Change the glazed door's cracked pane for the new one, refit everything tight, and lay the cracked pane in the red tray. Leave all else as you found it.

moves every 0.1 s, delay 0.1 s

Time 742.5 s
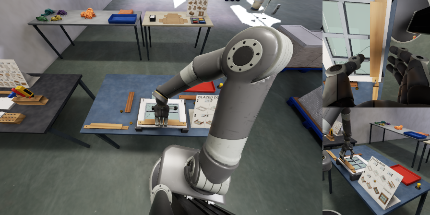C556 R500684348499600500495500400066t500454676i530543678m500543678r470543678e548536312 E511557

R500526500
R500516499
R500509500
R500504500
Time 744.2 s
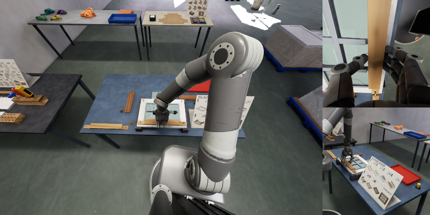C556 R500693348500600500495500400042t500466676i530531679m500531678r470530678e544540319 E511557

Rt500519494i500489497m500488497r500491497
Rt500531488i500483494m500482495r500484495
Rt500534486i500480494m500481494r500482495
R500498500i500480494m500480494r500482494
R500492500
R500484500
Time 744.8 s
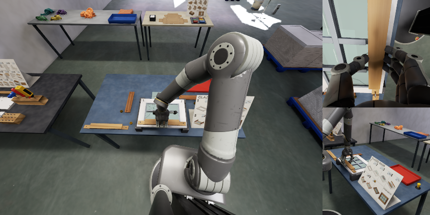C556 R500692348500600500495500400039t500468675i530530678m500530678r470530678e545539318 E511557

R501480500
R501478500
R499472500
R496468501500502500500
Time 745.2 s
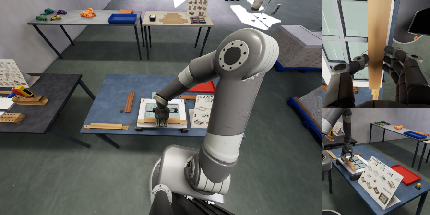C556 R500683348500600501495501400039t500468675i530530678m500530678r470530678e548534310 E511557

R486474503500511500500
R474486505499522500500
R464497508499529500500
R459503509500533500500
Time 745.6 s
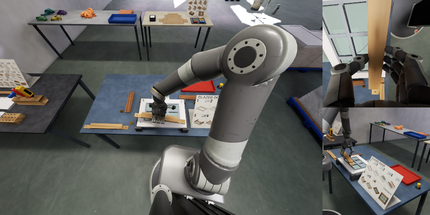C556 R492674350500600500472500404039t500468675i530530678m500530678r470530678e543533308 E511557

R457505509500535500500
R457505509500535500500
R456505509501535501500
R457504509501535501500
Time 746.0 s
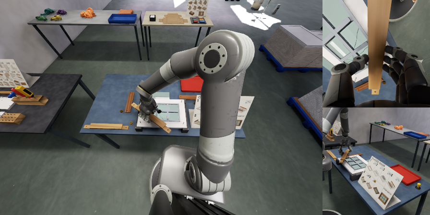C556 R473676354501600500426500432039t500468675i530530678m500530678r470530678e528538315 E511557

R457504508500534500500
R457505509500534500500
R457505509501535501500
R457504509501535501500
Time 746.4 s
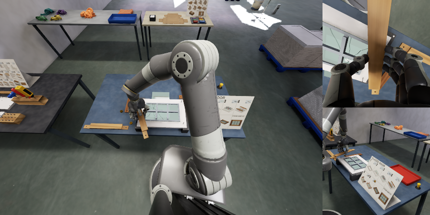C556 R453679358501600499402501480039t500468675i530530678m500530678r470530678e514545319 E511557

R457504508501535501500
R457505509501535501500
R457505509501534500500
R458504509501534500500
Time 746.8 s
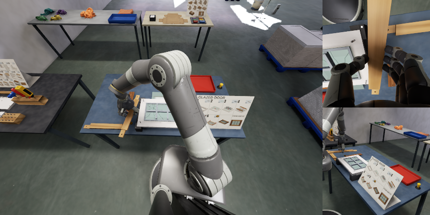C556 R434681363501600500406501535039t500468675i530530678m500530678r470530678e498554320 E511557

R458504508501535501500
R457505508501535501500
R457505509501534501500
R457505509501534501500
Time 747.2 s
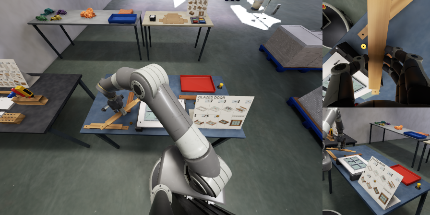C556 R414683367501600500438501579039t500468675i530530678m500530678r470530678e483567318 E511557

R459505509501535501500
R461506508501534501500
R466510507501530501500
R473517506500524501500
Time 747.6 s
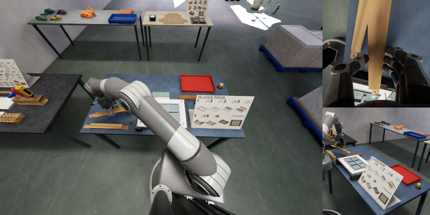C556 R397686371501600500487500599039t500468675i530530678m500530678r470530678e470585316 E511557

R482534505500514501500
R490548503
R496547502501500501500
R500536501
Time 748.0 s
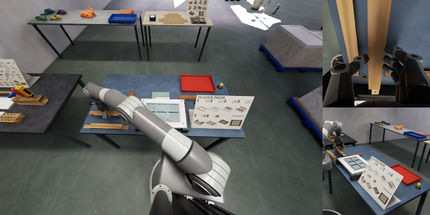C556 R390703372501600499505501600039t500468675i530530678m500530678r470530678e465605317 E511557

R501523501
R501514501
R500507500
R501502500
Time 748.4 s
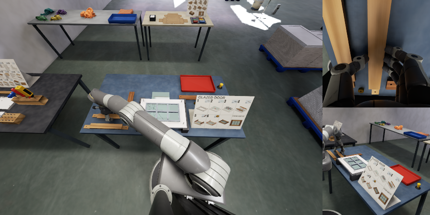C556 R389713373500600500505500600039t500468675i530530678m500530678r470530678e465610318 E511557

hold
hold
Rt500517495i500490498m500490498r500491498
R500501500500501500500t500501500i500499500m500499500r500499500
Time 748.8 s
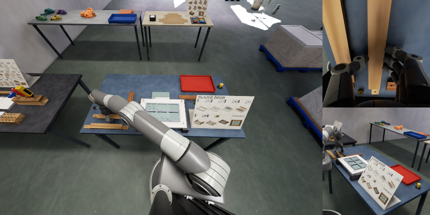C556 R389713373500600500504500600039t500468675i530530678m500530678r470529678e464610318 E511557

Rt500499500i500501500m500501500r500501500
R500499500500499500500t500498500i500503500m500503500r500503500
R500491500t500497500i500504500m500504500r500504500
R501482500t500493500i500509500m500509500r500508500
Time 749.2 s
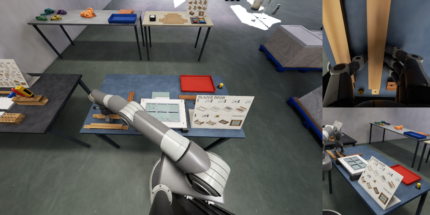C556 R389712373500600501504499600044t500465676i530532678m500532678r470532678e465608318 E511557

R501477500t500492500r500507500
R500478500t500495500
R500487500
R501496499r500501500
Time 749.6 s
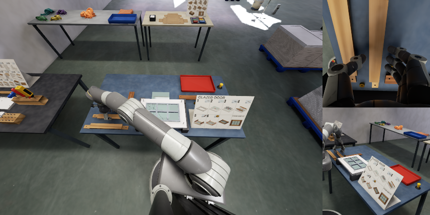C556 R389703373499600501504499600058t500458676i530540678m500540678r470539678e465602317 E511557

hold
hold
Rr500501500
Rt500492503i500512502m500507502r500512502
Rt500476506i500536501m500523504r500537502
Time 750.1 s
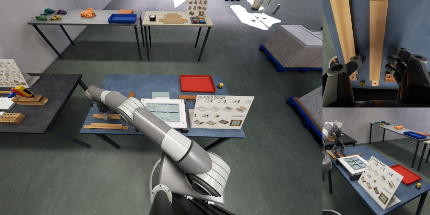C556 R389703373500600501504499600059t500458676i530540678m500540679r470540678e465602317 E511557

Rt500460503i500564491m500539502r500565491
Rt500458498i500570477m500541497r500563483
Ri500548478m500528495
Rt500483495i500522486r500519488
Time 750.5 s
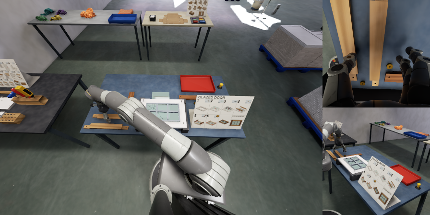C556 R389703373500600501504499600141t500418680i530610668m500582680r470607670e465602317 E511557

Ri500508493r500512491
Ri500503497m500502500r500510492
R500498500t500502499m500496500
R501488500t500511499m500487500
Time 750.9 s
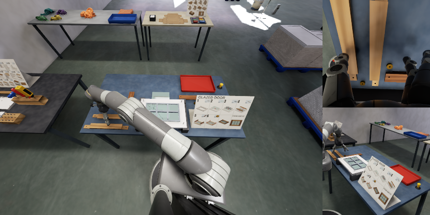C556 R389703373500600501504499600152t500408676i530624657m500590678r470623658e465602317 E511557

R505478500t500512500m500488500
R518472501t500511499m500489499
R531471501t500508500m500489500
R541474501t500507500m500488500
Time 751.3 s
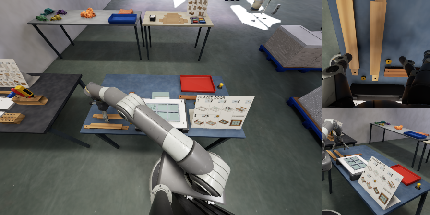C556 R395693373500600501504499600130t500421676i530624657m500575678r470625657e471585317 E511557

R549481500t500506500m500488500
R554485501t500507500m500488500e534455503
R558485501t500507500m500488500
R561485501t500508500m500488500
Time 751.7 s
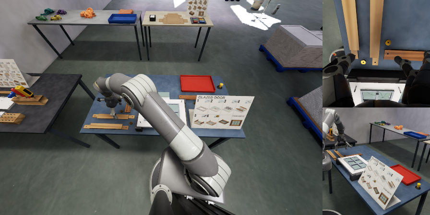C556 R417684373499600501504499600108t500429676i530624657m500560678r470625657e485563317 E511557

R560485501t500509500m500488500
R559485501t500509500m500488500
R560485502t500510499m500488500
R560485502t500510499m500488500
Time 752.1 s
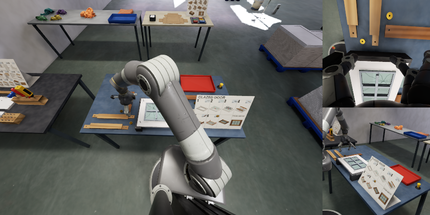C556 R444678373499600501504499600084t500438676i530624657m500545678r470625657e501548314 E511557

R560485502499501499500t500510500m500488500
R560485502t500510500m500488500
R560486502t500512500m500495500
R560485501t500512500m500496500
